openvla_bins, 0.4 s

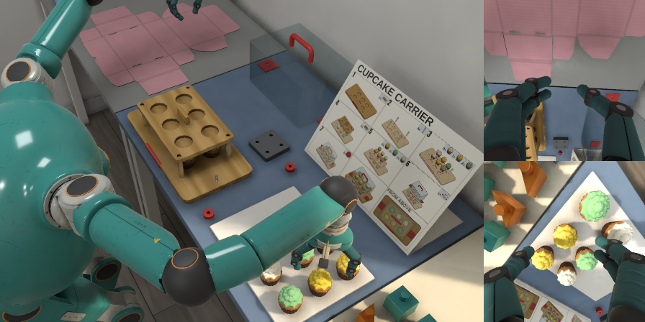R 176 224 1077, 1 69 72, -97 -16 17, 93, tips 0 -56 146, 12 55 147, -12 55 146. L -176 -479 1613, 1 69 72, 86 -38 36, 39, tips 0 28 145, 12 -28 147, -12 -28 147. Base. Camera 1044, -1 -69 -73

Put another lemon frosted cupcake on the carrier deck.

129 137 137 128 128 128 175 128 133 128 128 125 128 128 124 128 128 128 128 128 128 128 80 128 128 128 128 128 128 128 128 128 128 128 128
